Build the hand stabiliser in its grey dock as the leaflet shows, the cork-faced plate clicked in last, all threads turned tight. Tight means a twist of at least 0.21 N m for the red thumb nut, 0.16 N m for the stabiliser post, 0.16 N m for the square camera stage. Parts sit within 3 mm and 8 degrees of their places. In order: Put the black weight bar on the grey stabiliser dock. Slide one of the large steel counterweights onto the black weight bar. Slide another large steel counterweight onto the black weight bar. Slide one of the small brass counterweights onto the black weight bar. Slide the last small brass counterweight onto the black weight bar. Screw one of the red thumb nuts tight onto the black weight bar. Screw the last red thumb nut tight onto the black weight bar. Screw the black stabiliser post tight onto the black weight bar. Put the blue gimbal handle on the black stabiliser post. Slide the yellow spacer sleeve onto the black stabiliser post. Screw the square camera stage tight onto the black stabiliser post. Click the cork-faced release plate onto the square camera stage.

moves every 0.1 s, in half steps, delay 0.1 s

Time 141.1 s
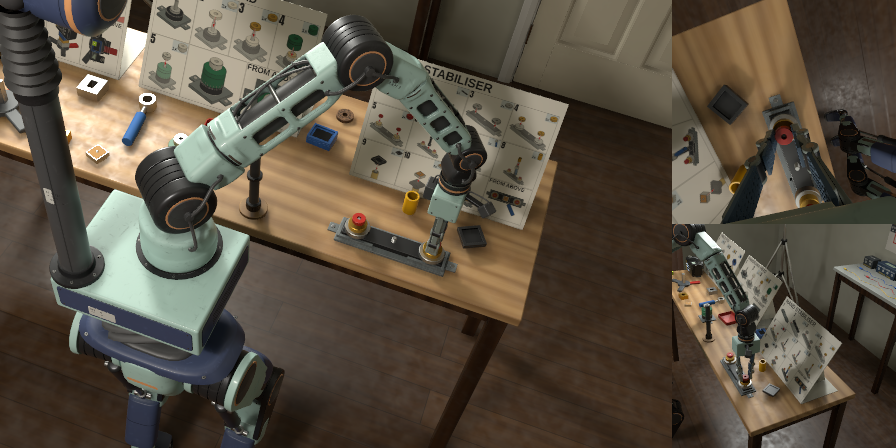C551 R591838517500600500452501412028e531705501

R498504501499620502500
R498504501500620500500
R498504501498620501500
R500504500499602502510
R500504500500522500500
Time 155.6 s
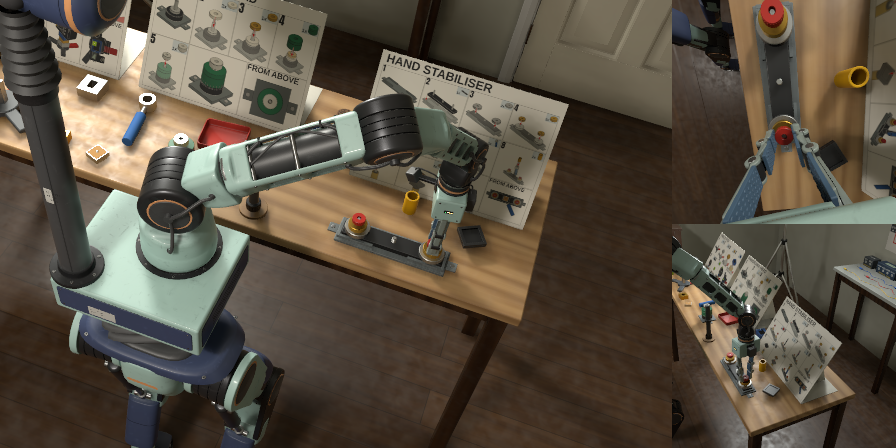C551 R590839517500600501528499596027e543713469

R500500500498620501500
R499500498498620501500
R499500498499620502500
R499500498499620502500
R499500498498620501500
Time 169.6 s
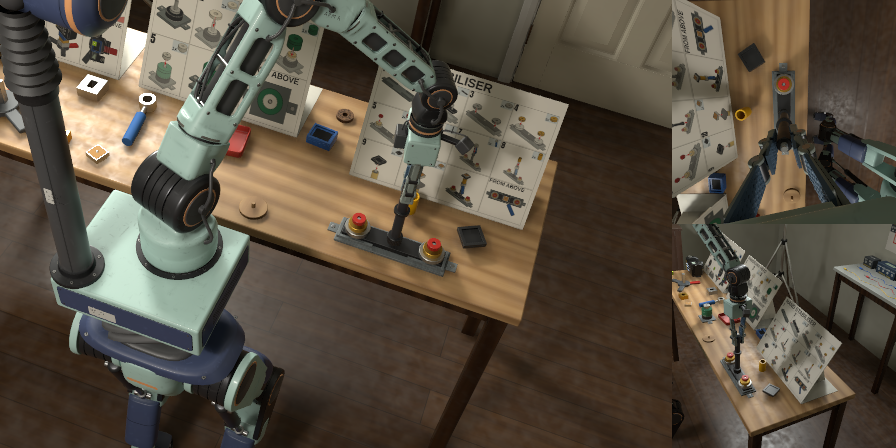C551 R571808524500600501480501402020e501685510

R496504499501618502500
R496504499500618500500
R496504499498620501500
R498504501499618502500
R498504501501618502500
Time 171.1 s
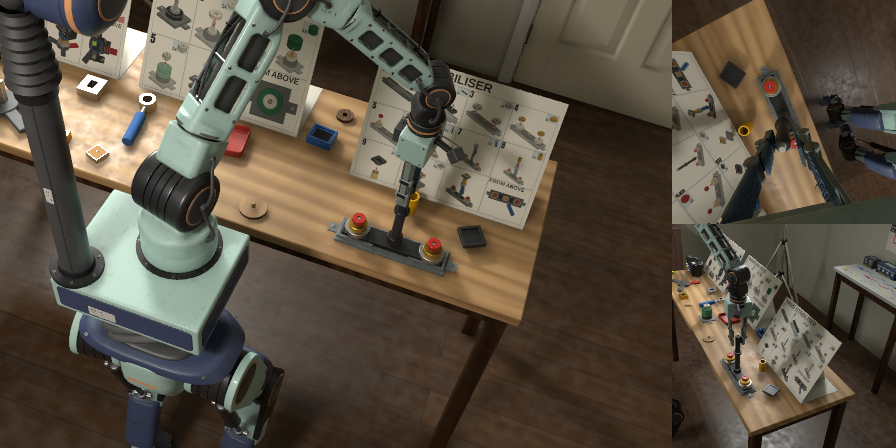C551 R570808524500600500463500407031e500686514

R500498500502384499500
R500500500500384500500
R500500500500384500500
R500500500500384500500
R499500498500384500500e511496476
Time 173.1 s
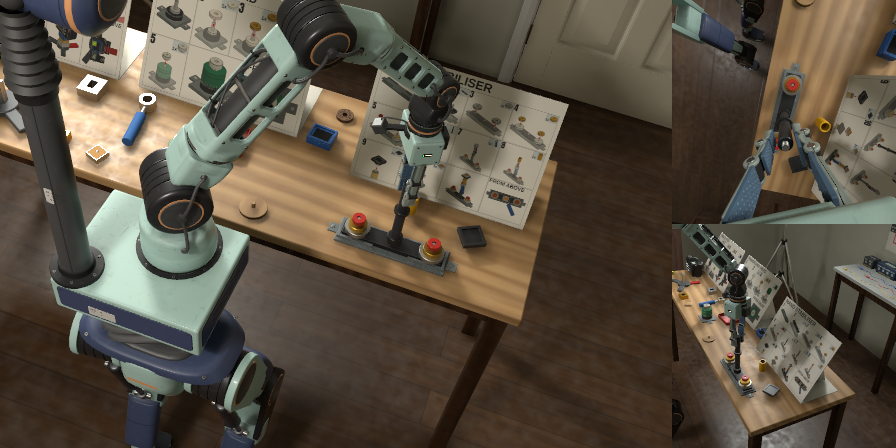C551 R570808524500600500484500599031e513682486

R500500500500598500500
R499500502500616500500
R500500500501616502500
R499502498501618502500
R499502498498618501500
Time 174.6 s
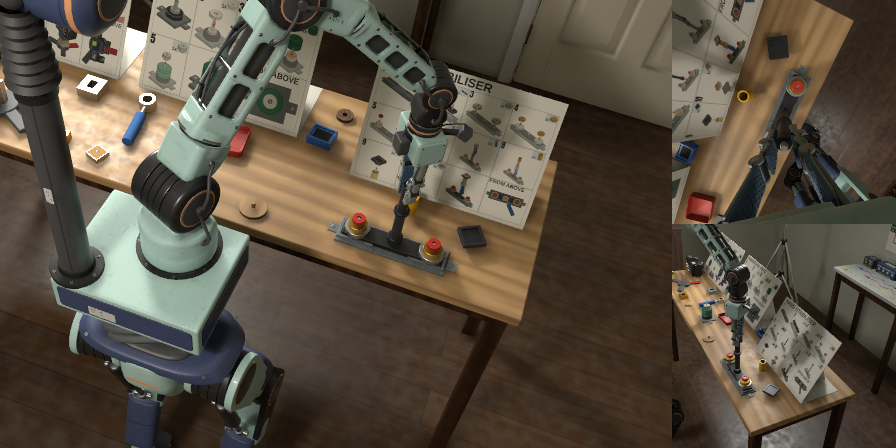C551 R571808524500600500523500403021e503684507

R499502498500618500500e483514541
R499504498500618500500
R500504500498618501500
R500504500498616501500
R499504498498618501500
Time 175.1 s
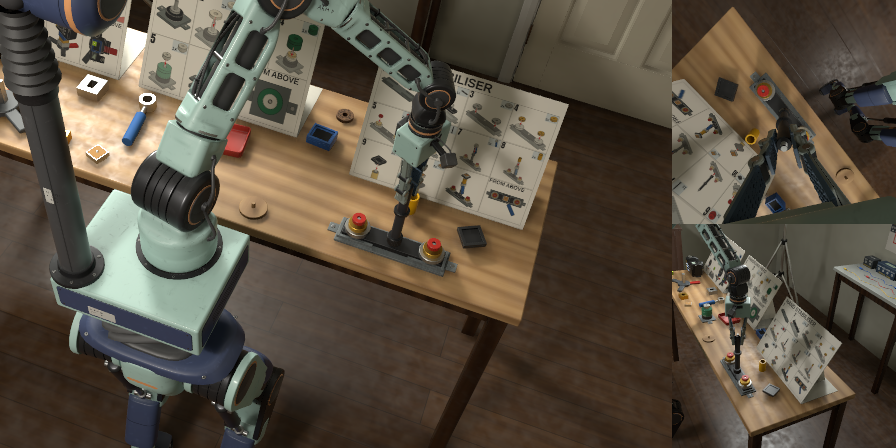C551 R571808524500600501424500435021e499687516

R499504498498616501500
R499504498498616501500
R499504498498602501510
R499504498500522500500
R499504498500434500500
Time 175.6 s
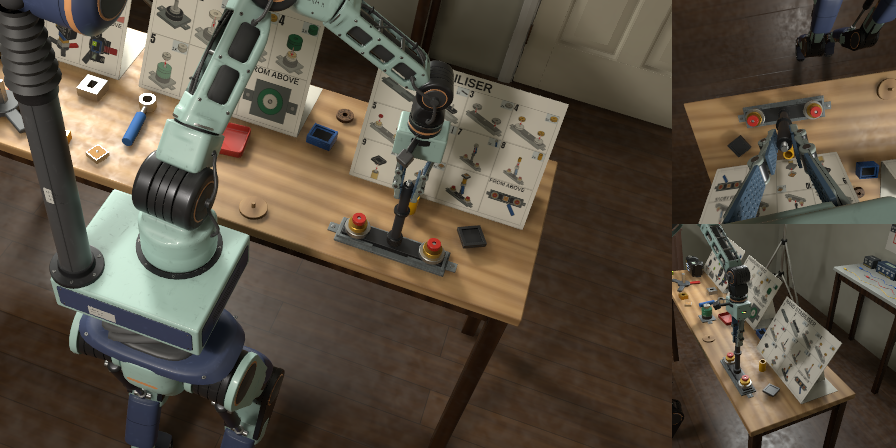C551 R571808524500600500403500525025e495693526

R500500500500390500500
R501498502500384500500
R501498502500382500500
R500498500499384498500
R500498500499382498500
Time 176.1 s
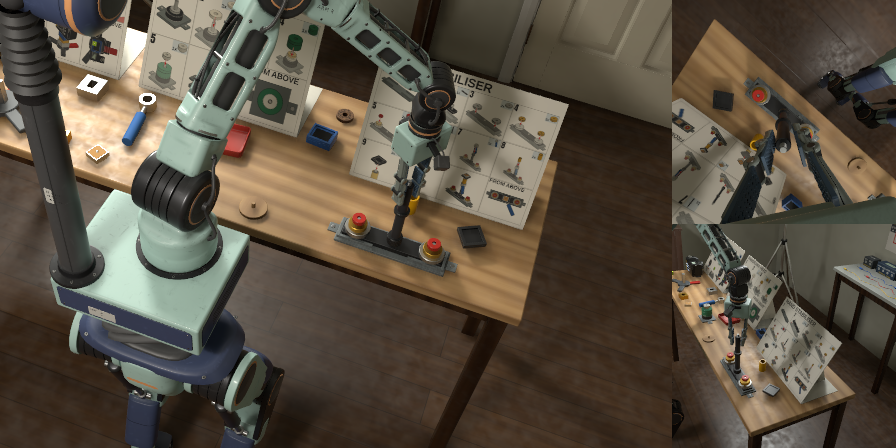C551 R571808524500600500427500432031e499688517

R500500500500382500500e512488471
R500500500501382502500
R500500500500384500500
R500500500502384499500
R500500500500384500500
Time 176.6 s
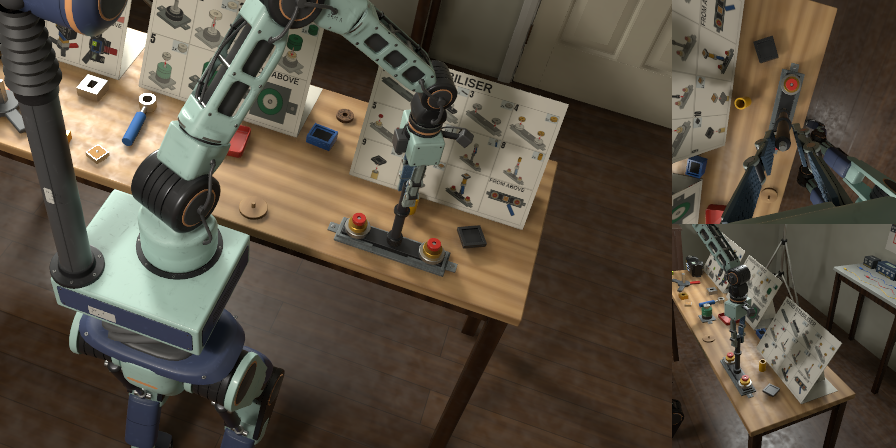C551 R571808524500600500527500404031e502684509

R500498500500382500500
R500498500500382500500
R499500498500384500500
R500500500500384500500
R500500500500384500500
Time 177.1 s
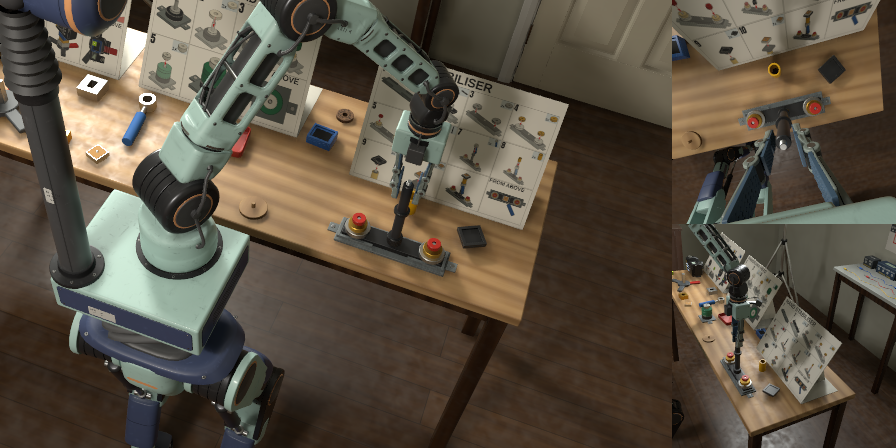C551 R570808524500600500598500479031e506683500

R500500500502382499500
R500500500502384499500
R500500500500382500500
R500500500500382500500
R500500500500384500500
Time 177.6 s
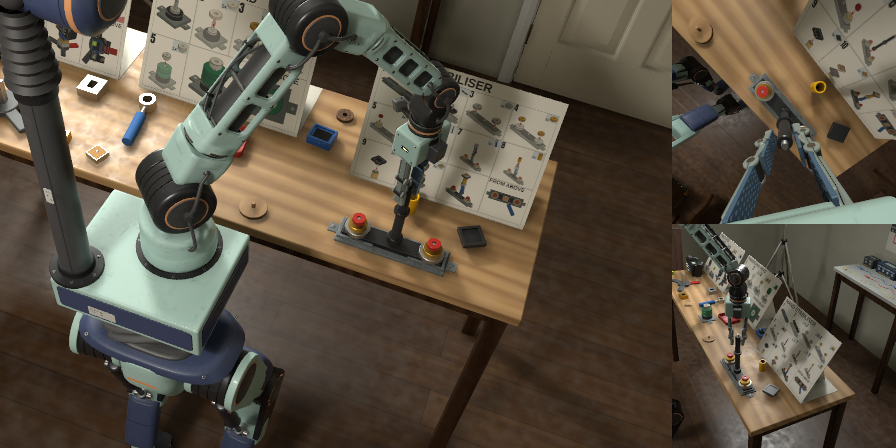C551 R571808524500600500563500577031e510682492

R500500500500384500500
R500500500500392500500
R500500500502432499500
hold
hold
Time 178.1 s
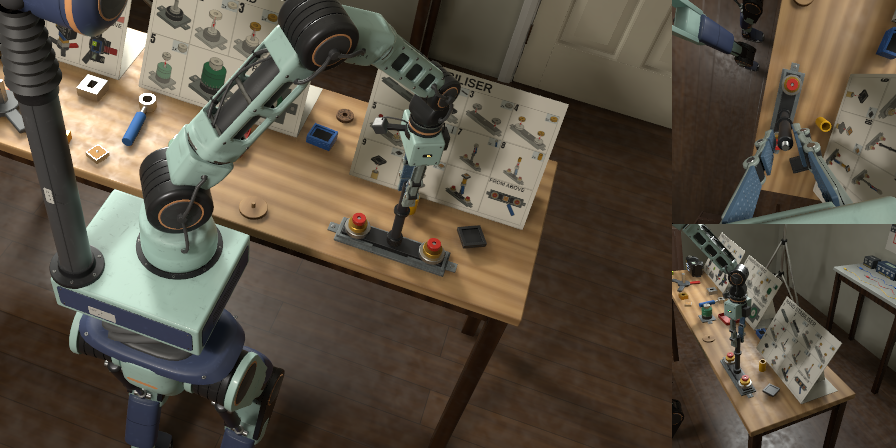C551 R571808524500600500484500599031e514683485

R500500500500500500500
R500500500
R500500500500508500469
R500500500500550500500e489498520
R500500500500594500500
R500500500498614501500
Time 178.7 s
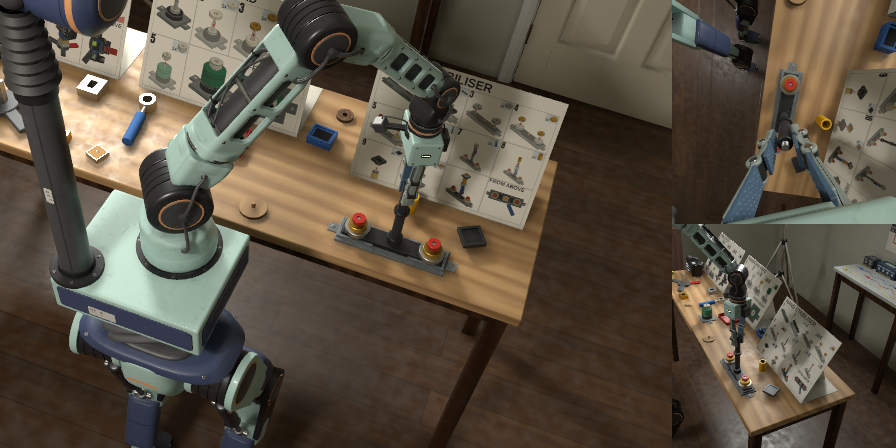C551 R570808524500600501498499600021e513682487

R499500498498614501500
R499500498500614500500
R499500498500618500500
R500500500498618501500
R500500500499618502500
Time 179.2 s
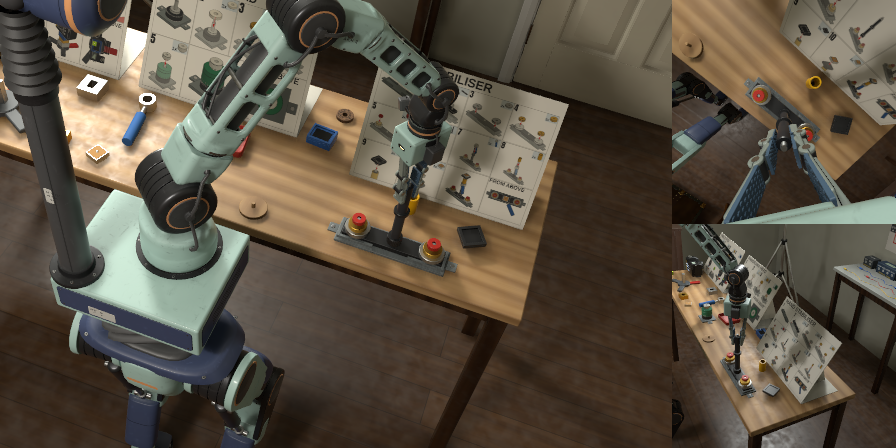C551 R570808524500600501587499550021e509682494

R499500498499616502500
R499500498498618501500
R499502498498616501500
R500502500500616500500
R499502498500616500500
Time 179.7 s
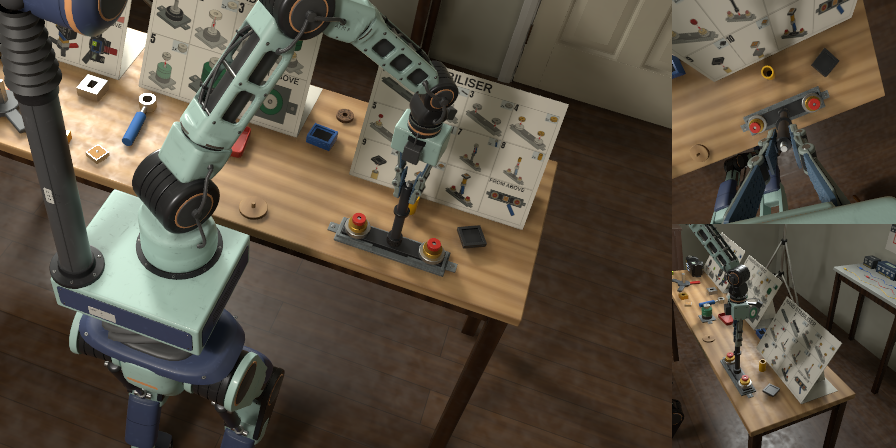C551 R571808524500600500584500445021e505683502

R500502500500618500500
R500502500498618501500
R500502500498616501500e483514541
R499502498498616501500
R499502498500618500500
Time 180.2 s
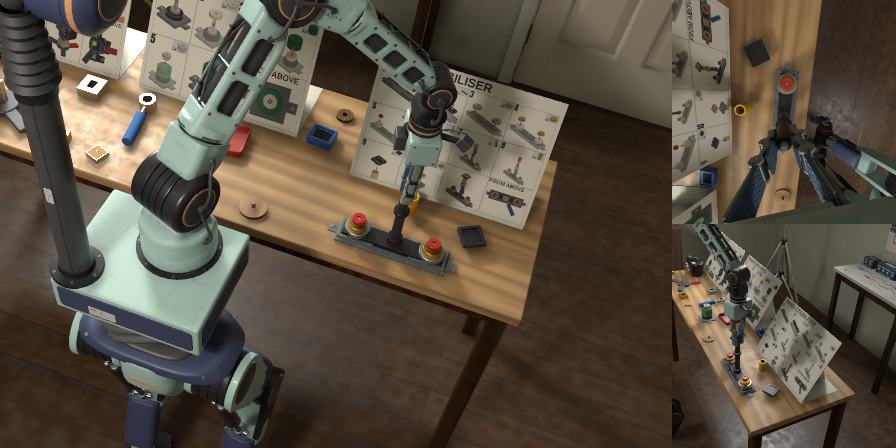C551 R571808524500600500490500400021e502685510

R499502498498618501500
R499502498498616501500
R499502498498616501500
R499502498498616501500
R500504500498616501500
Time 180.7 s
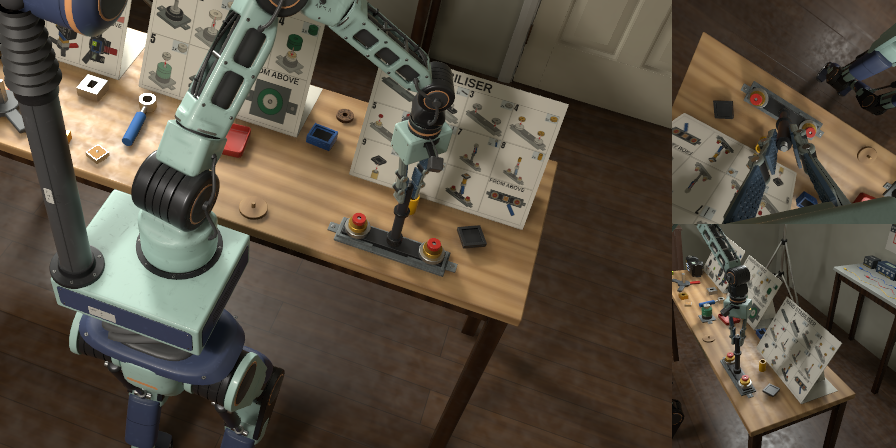C551 R571808524500600501407500463021e497689520

R500504500498600501510e487526540
R499502498500518500500
R499502498500432500500
R500500500500392500500
R501500502500384500500
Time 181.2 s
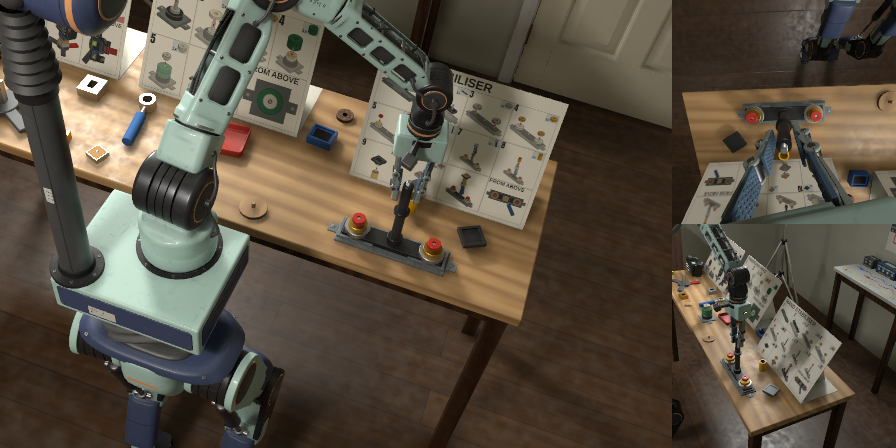C551 R570809523500600500400500501031e496691524

R501498502499382498500
R500498500499382498500
R500498500500384500500
R502500499500384500500
R500500500500382500500
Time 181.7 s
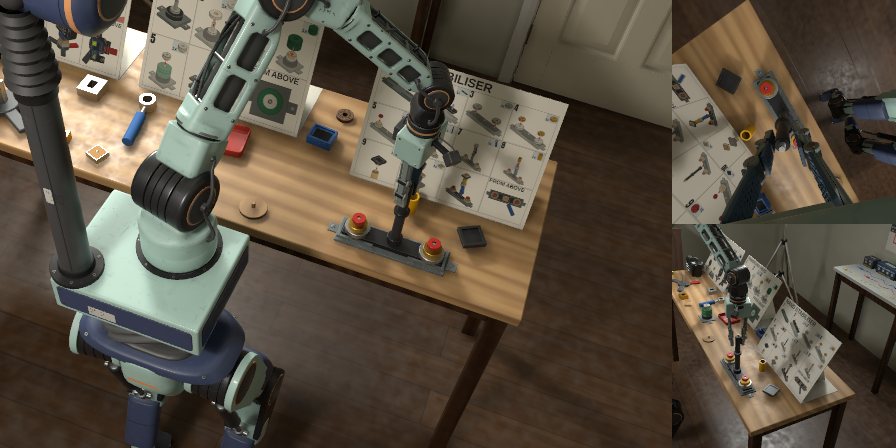C551 R570809524500600500452500412031e500686514

R498500501500382500500e513490473
R500498500500382500500
R500500500500382500500
R502500499500382500500
R500500500500384500500
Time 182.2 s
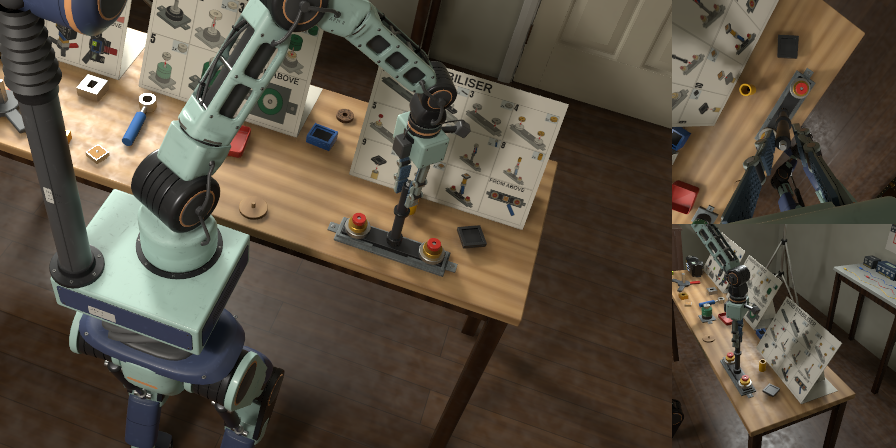C551 R570809524500600500556500417031e504683505

R500500500500384500500
R500500500500382500500
R500498500500384500500
R500498500500384500500
R500500500500382500500
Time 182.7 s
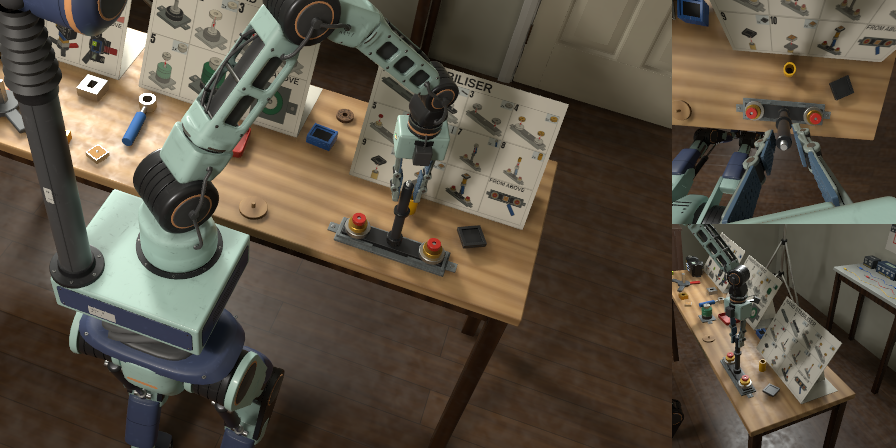C551 R571809524500600500599500512031e508682497

R500500500500384500500
R500500500500384500500
R500500500500384500500
R500500500500384500500
R500500500500392500500
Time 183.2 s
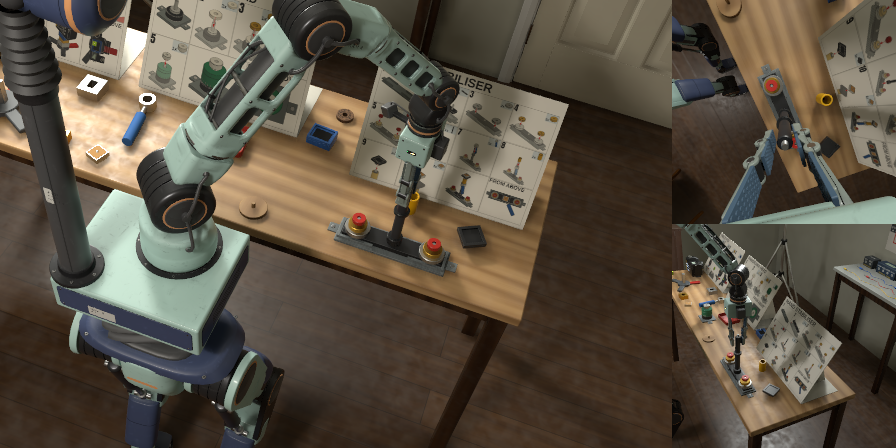C551 R571809524500600500535500594031e512682489

R499500498500434500500
R500500500500476500500
hold
hold
R498500501502548501469e490498516
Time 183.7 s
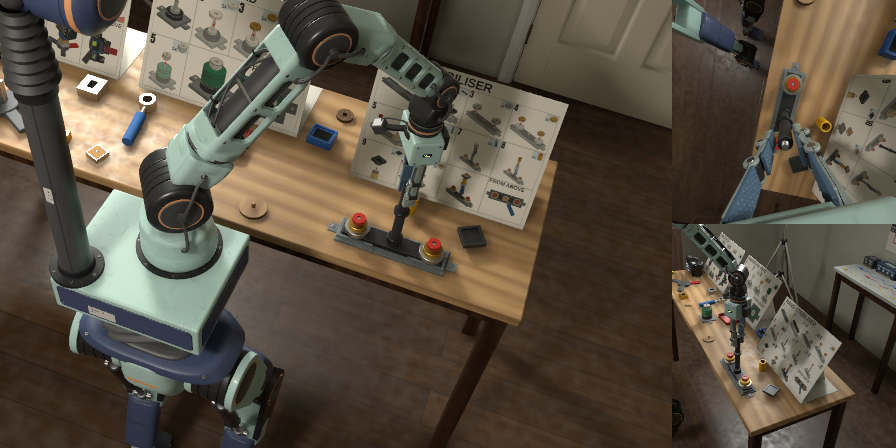C551 R571808524500600500484500599031e514683486

R498500501502596501500
R500500500500614500500
R501500498498618501500
R501500498498618501500
R501500498498616501500
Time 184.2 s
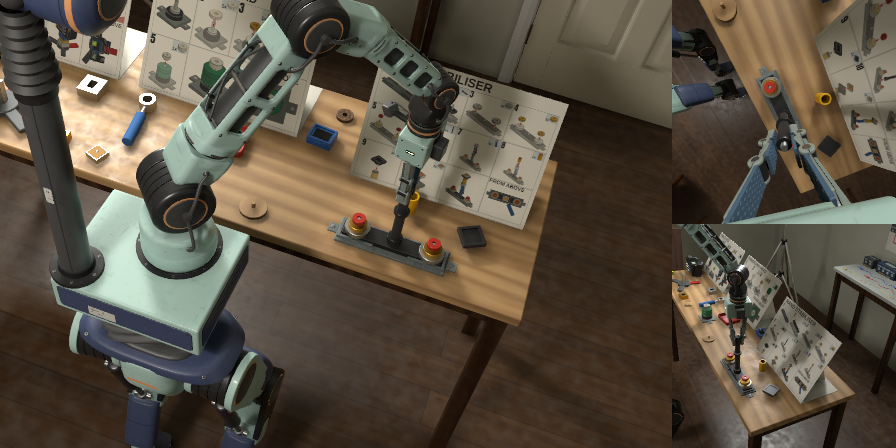C551 R570809524500600501558499581021e511682492

R501500498498618501500
R499500498498618501500
R499500498499618502500
R499500498499618502500
R499500498499616502500
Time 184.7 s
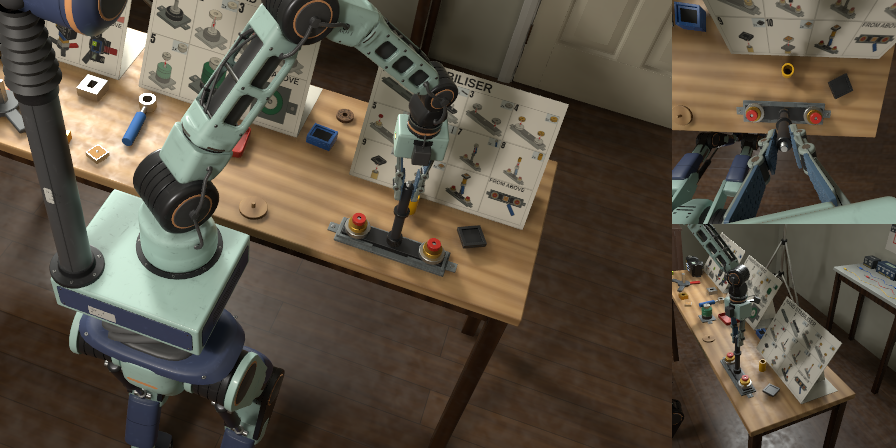C551 R571809524500600501599500485021e507682499

R499500498498616501500
R499500498500618500500
R499500498500618500500
R498502501498618501500
R498502501498616501500
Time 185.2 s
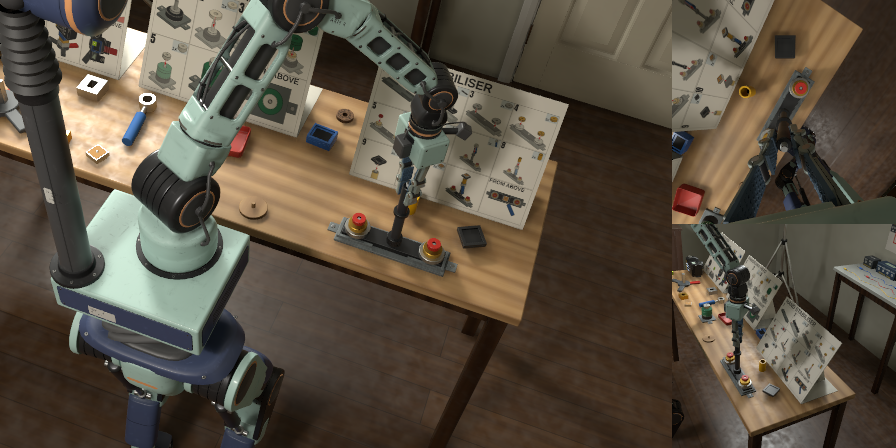C551 R571809524500600501533501405021e503684507

R498502501498616501500e481514541
R498502499500616500500
R498502501498616501500
R498502501498618501500
R498502499498616501500
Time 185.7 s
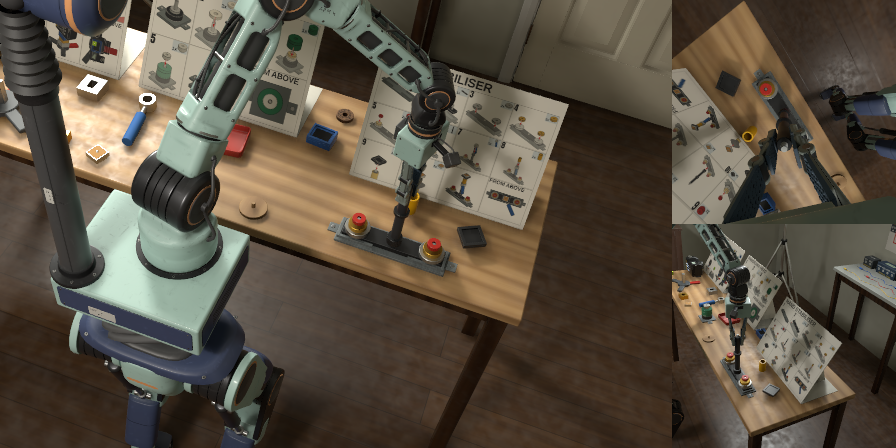C551 R571809524500600500431500427021e499687516

R498502499500618500500
R499502498500618500500
R499502498501610502500
R500502500501570502500
R500502500500528500500
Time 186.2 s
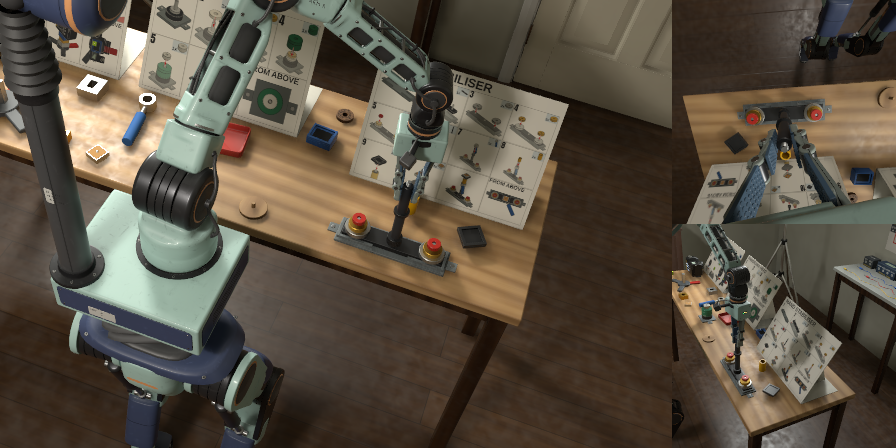C551 R570809524500600500403500524021e495693526

hold
hold
R500500500500514500500e495510512
R500500500500526500500
R500500500498520501500
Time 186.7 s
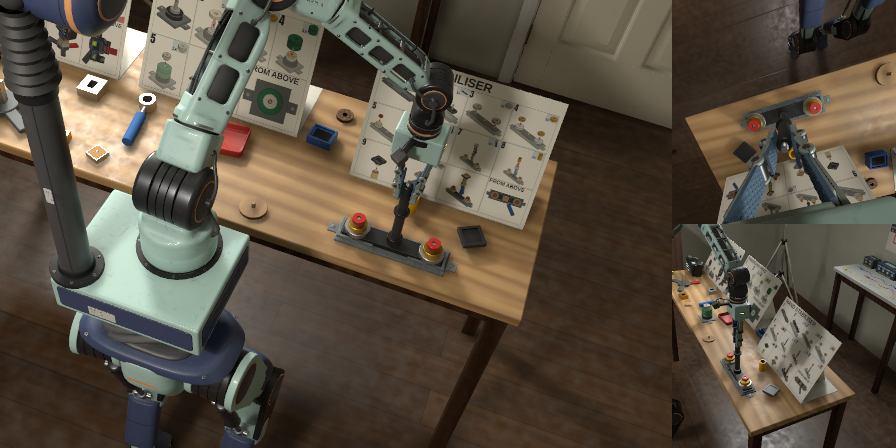C551 R570809524500600501408500538021e494694527

hold
R500500500500502500500
hold
hold
R500500500500514500500
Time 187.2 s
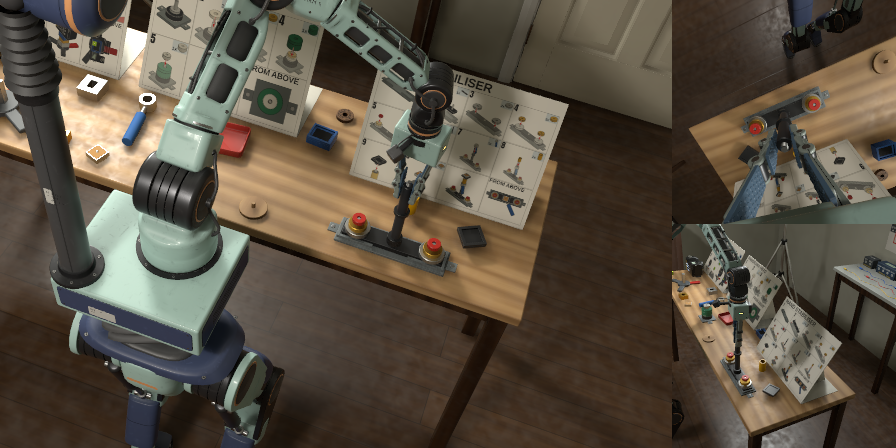C551 R570809524500600500411500546021e494695529

R500500500500526500500
R500500500500520500500
hold
hold
R502500499500502500512
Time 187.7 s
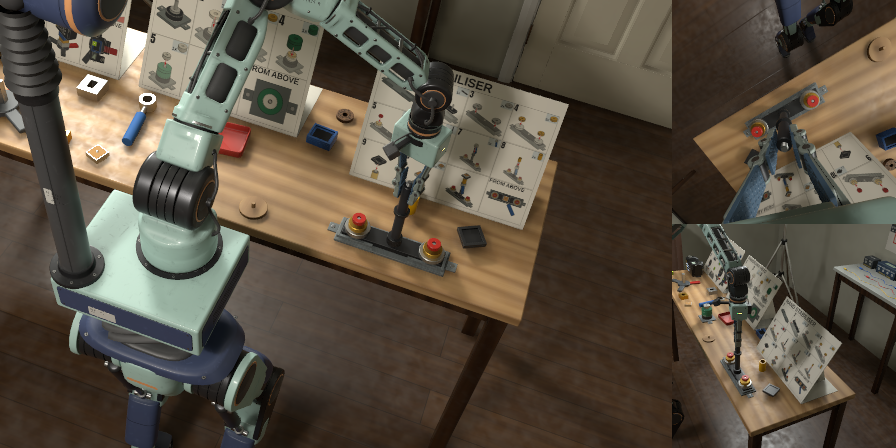C551 R570809524500600500417500556021e493696530

hold
hold
hold
hold
hold
R498478499
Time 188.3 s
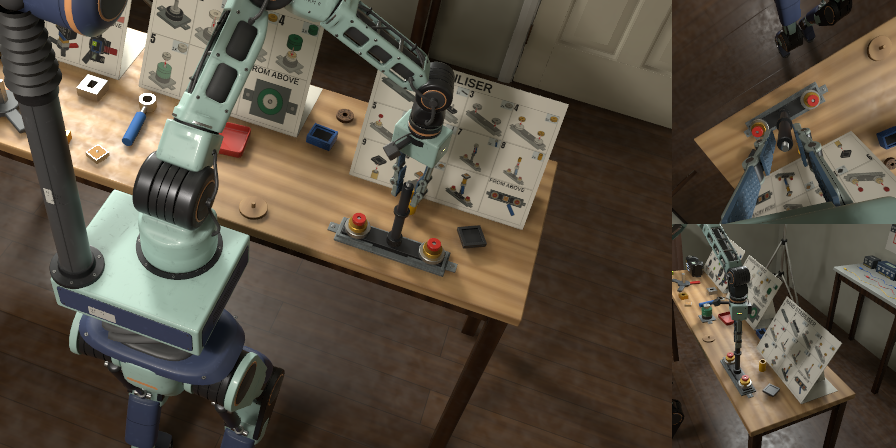C551 R571809524500600500418500557033e494696530

R498454499500500500509
R498436501500498500500
R495434506500496500500
R471450521500486500500
R443472540500474500500
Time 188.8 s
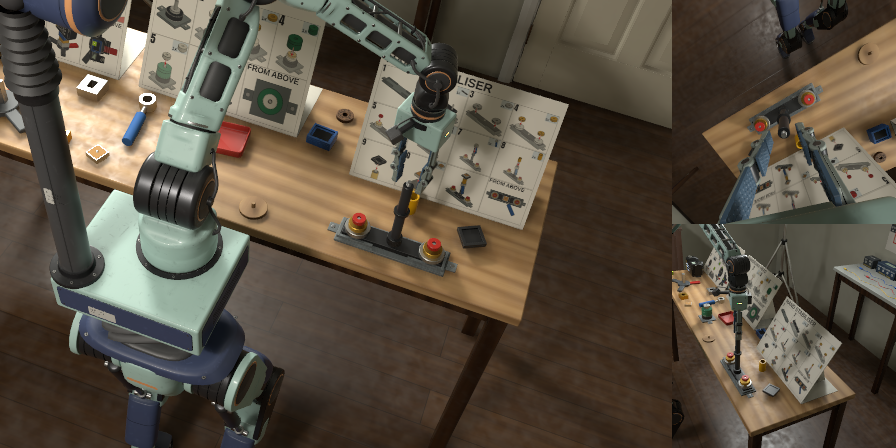C551 R570796524500600500417500556042e489691526

R423494555498464501500
R416510561498456501500
R413518564501450502500
R412522562501446502500
R410526563500440500500
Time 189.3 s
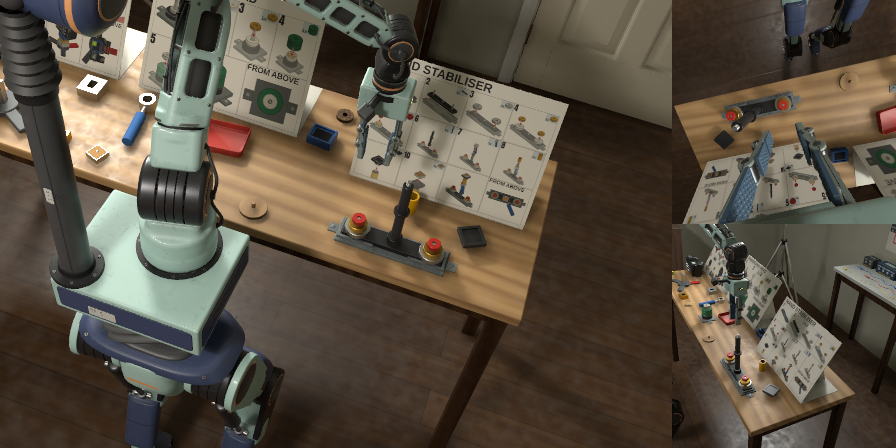C551 R550795538501600500403500524042e474683522

R412526562500438500500
R410526563501434502500
R412526560501430502500
R411526558500430500500
R409526557500428500500
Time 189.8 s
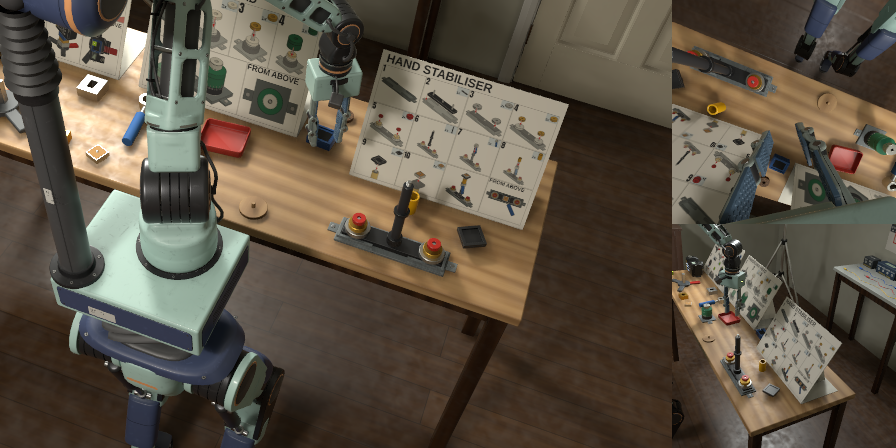C551 R526802555500600500407500464042e464680519

R409526557501426502500
R411526556501424502500
R409526557502422501500
R407526553500424500500
R407526551500424500500
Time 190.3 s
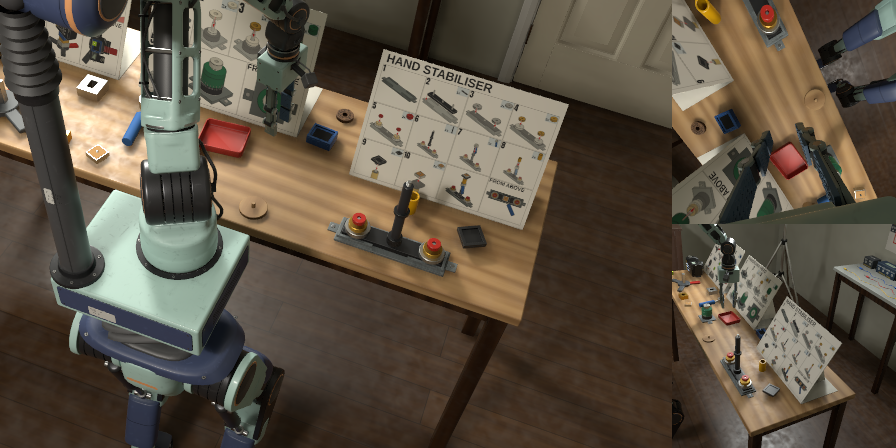C551 R501809570500600500453500412042e458681520

R405528552501422502500e474516518
R405526552502424501500e475518520
R404526550502426501500
R403526546501428502500
R403526544500430500500
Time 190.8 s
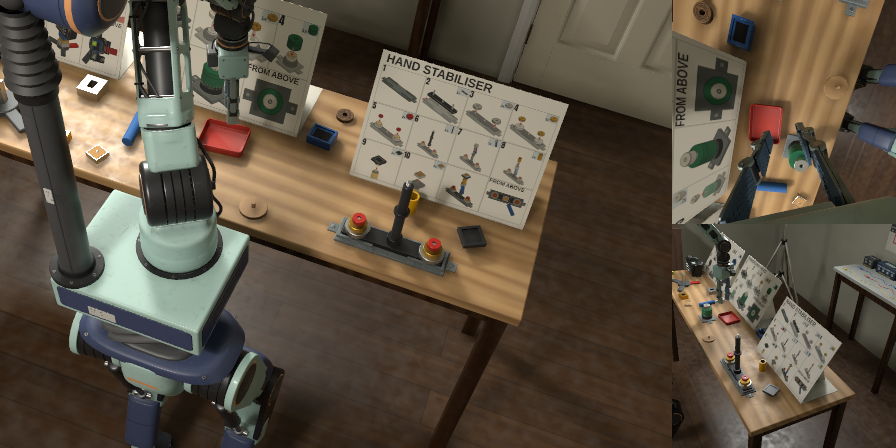C551 R476817584501600500522500403042e451686525

R403526544500432500500
R401526545501434502500
R403528544501438502500
R403530544502442501500
R404534542502446501500
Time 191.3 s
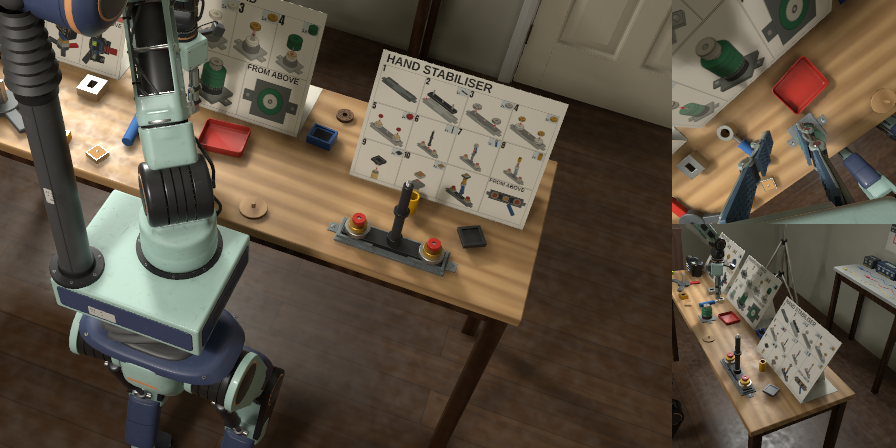C551 R449824596501600499576499435042e444694532

R406538541501452502500
R415542538501458502500
R426546533502464501500
R454542520502478501500
R480534510502488499500
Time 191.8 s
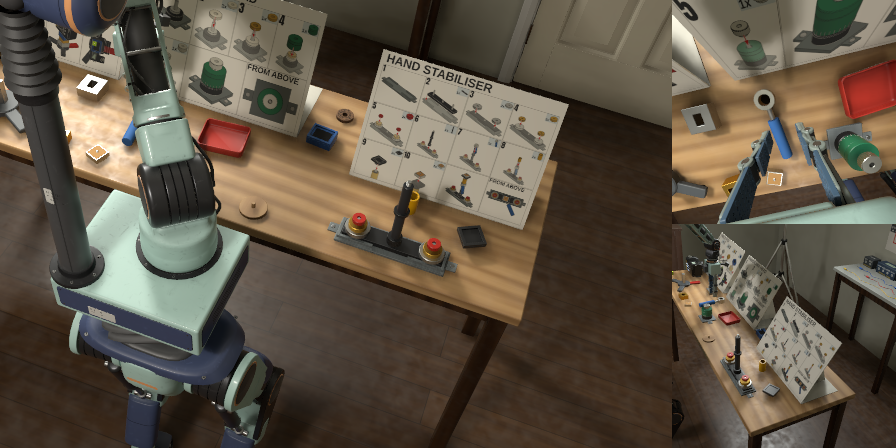C551 R425835607500600499596500473042e436708541

R495518504
hold
R500500500501500502500
hold
hold
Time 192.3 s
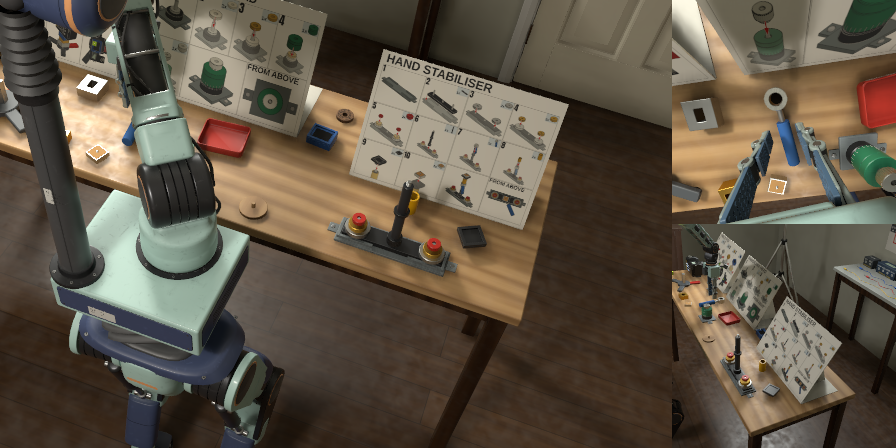C551 R422839608500600500598500479042e435711543

hold
R500514500
R500530500
R500544500
R500546500500500500495
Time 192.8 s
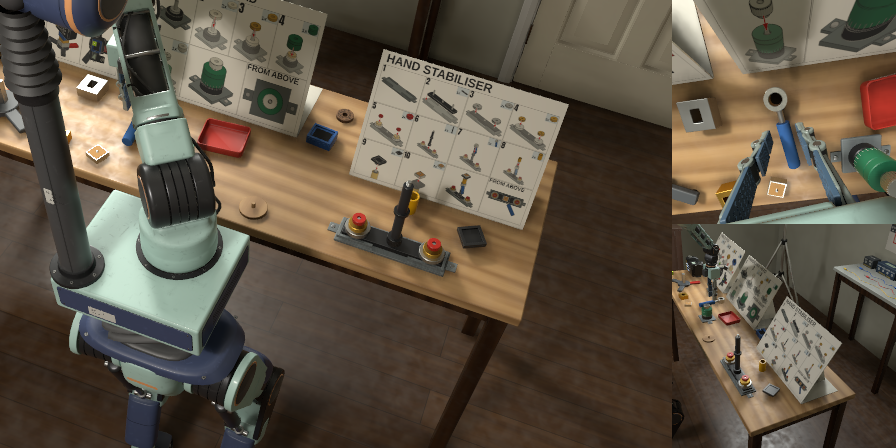C551 R422843608500600500598500479042e435713544

R500538500
R500526500
hold
R500504500
hold
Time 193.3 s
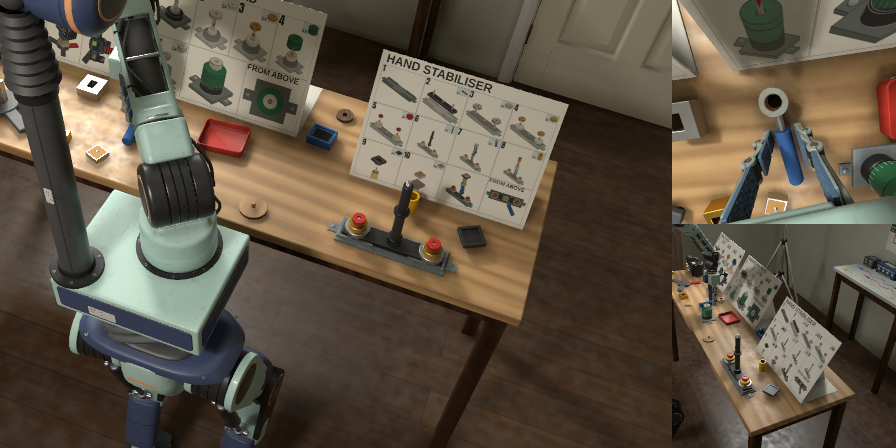C551 R422851608500600500598500479037e434719547

R500500500500500500463
hold
hold
hold
hold
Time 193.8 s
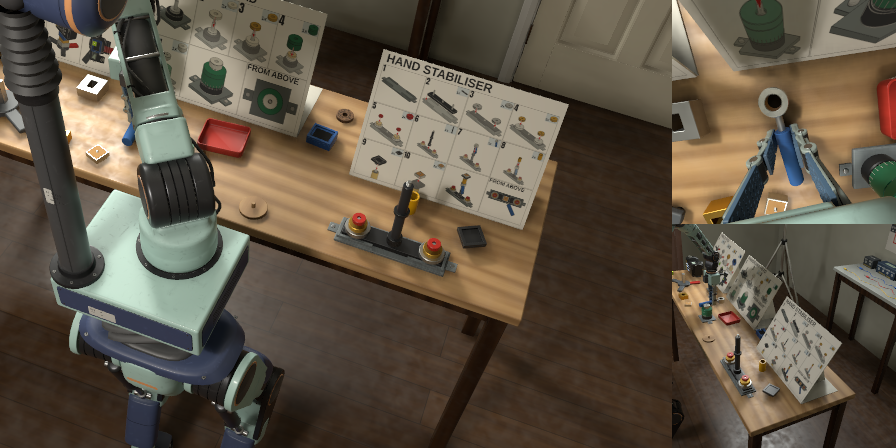C551 R422851608500600500598500479024e434719547

hold
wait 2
R500478500
R503452497
R516422491500498500500
R534410481500494500500
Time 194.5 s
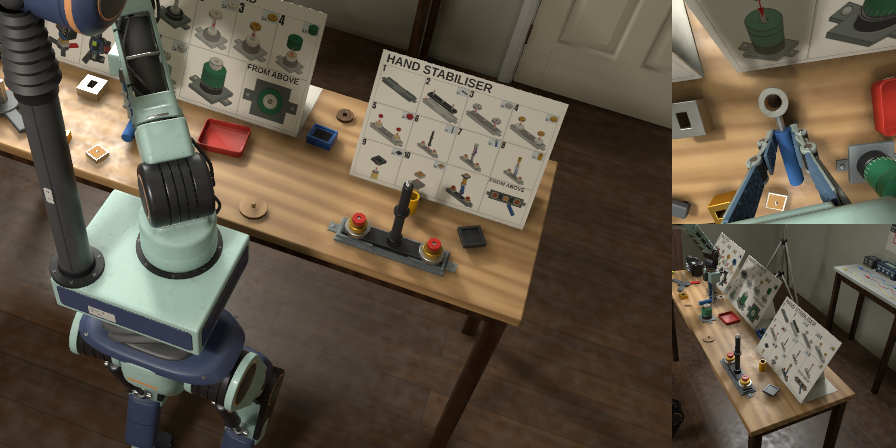C551 R422846608500600500598500479024e435715545

R554410473500494500500
R571422464498494501500
R581436458498492499500
R587446457498492499500
R589454454498492499500
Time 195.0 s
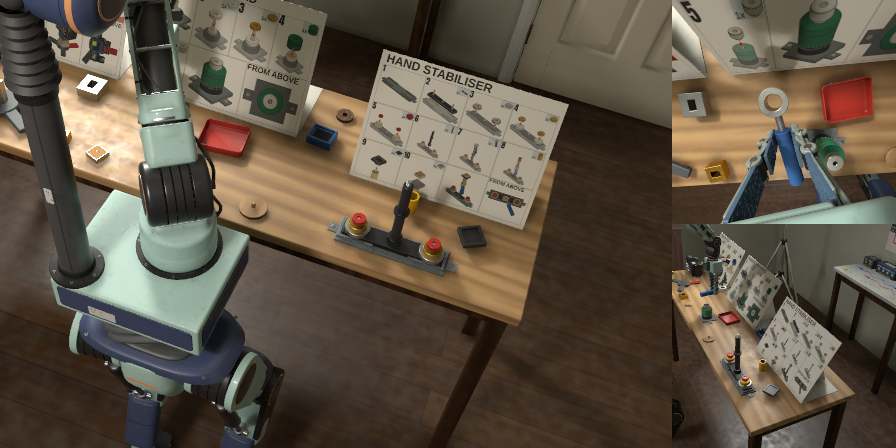C551 R438825600500600501599500485024e445696534

R592460453500492500500
R592466453500492500500e540460461
R594468451498490499500
R594468451498490499500
R596468450499490498500
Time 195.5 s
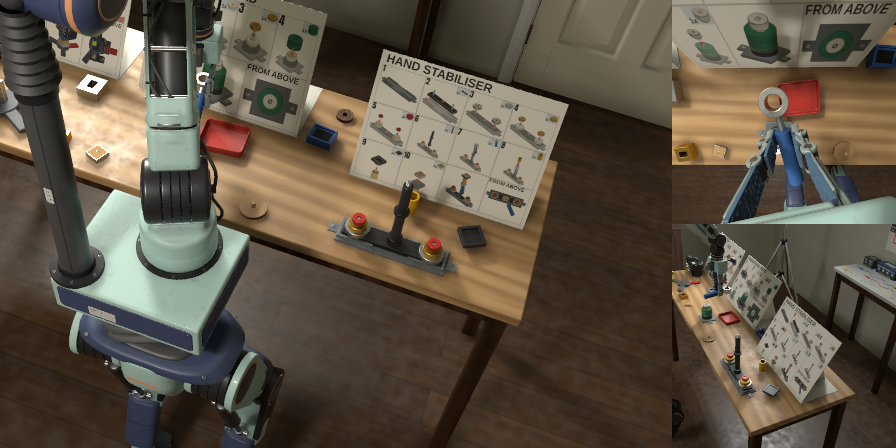C551 R463814587500600501600500493024e458683523

R595466448499490498500
R593468447498490501500
R593468447498490501500
R592468445499490498500
R591468443499490498500
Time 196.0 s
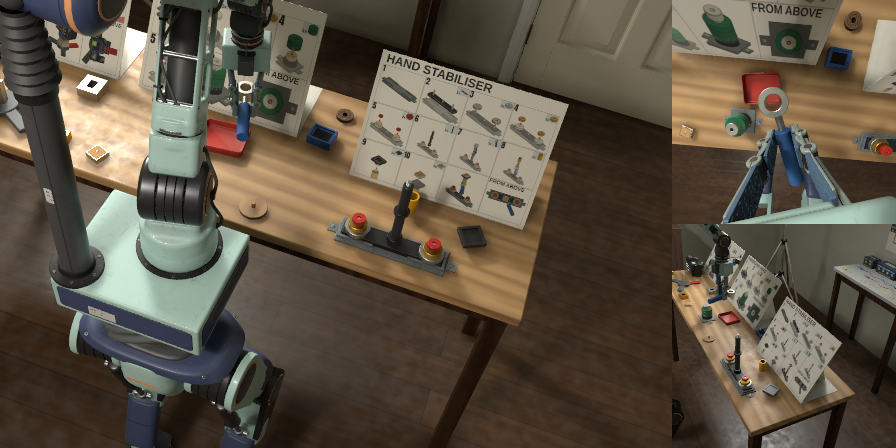C551 R488806573499600500600501503024e469676511

R589468444499490498500
R589468444499488498500
R589468442498488501500
R589468442498490501500
R589468442499490498500
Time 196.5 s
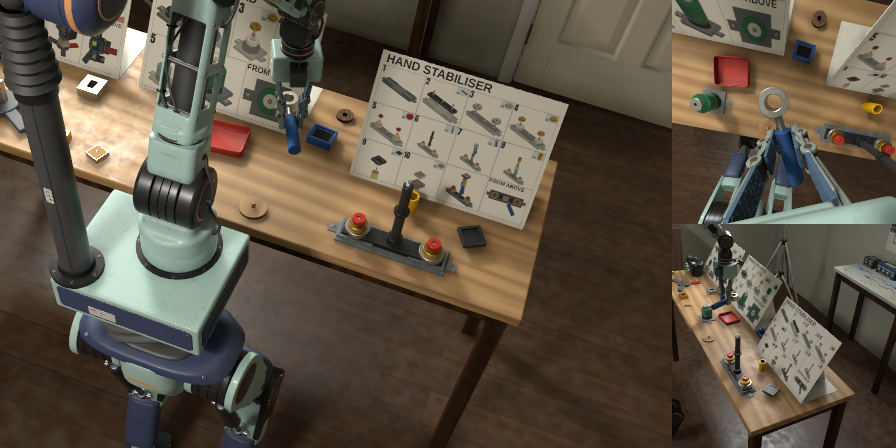C551 R513797558500600500599500513024e476672500

R586468438499490498500
R584468439499490498500
R585468436499490498500
R587470434498490501500
R587468434500492500500
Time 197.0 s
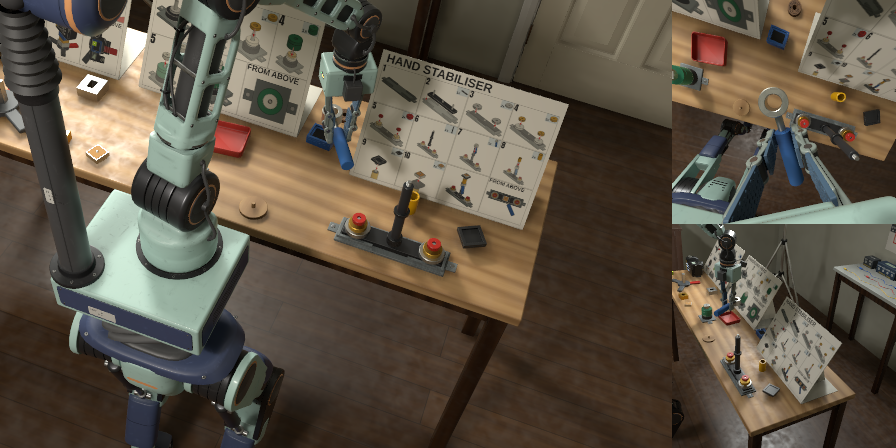C551 R536788541500600501597500523024e480670492

R585472435499492498500
R583476435499492498500
R585484435498492499500
R587496434499494498500
R584514433500494500500
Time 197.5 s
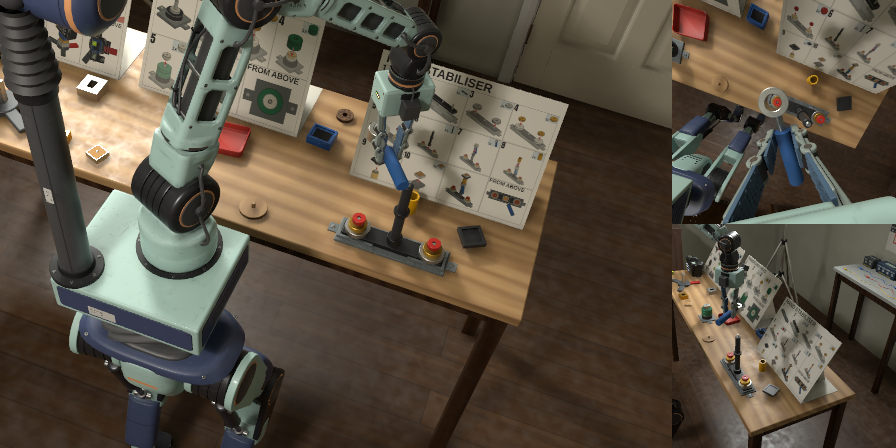C551 R559781523500600500595500530024e488671490

R569540446500494500500
R549560462499496498500
R526556482499498496500
R508540493499498498500
R500522500
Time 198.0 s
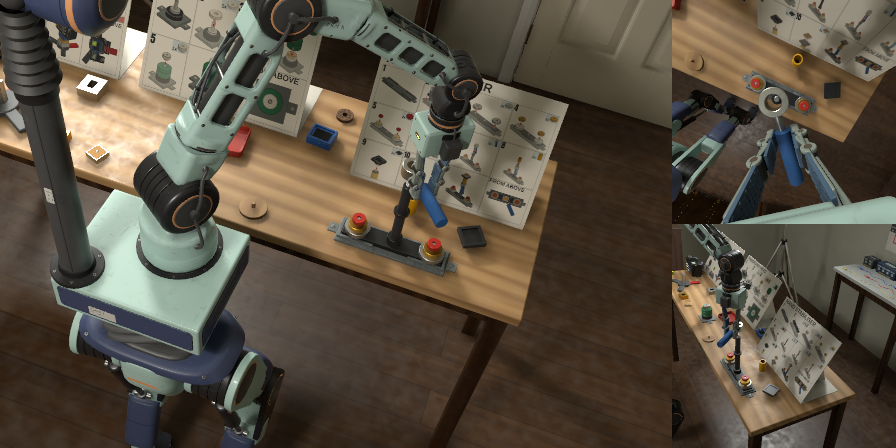C551 R575792511499600500594500534024e502677493

hold
hold
hold
hold
R498514501
